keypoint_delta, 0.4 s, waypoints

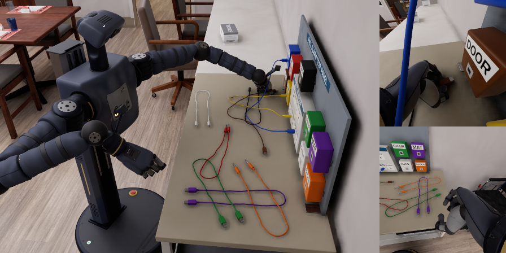R -141 717 822, 26 86 43, 85 0 -53, 14, tips 18 26 107, 18 67 108, 6 43 75, -10 40 67, -21 39 59. L 416 943 1660, 51 86 4, 6 0 -100, 4, tips 18 -32 106, 18 -60 108, 6 -43 71, -10 -40 63, -21 -39 57. Base. Camera 941, -2 57 82, 100 4 0

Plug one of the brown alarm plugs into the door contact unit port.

R501500500499500501499500501t500500500i499501500m500500501r500500500l501500500 L502476504497502494500502485t502483491i504518490m500500496r500500496l500499497 B500500500
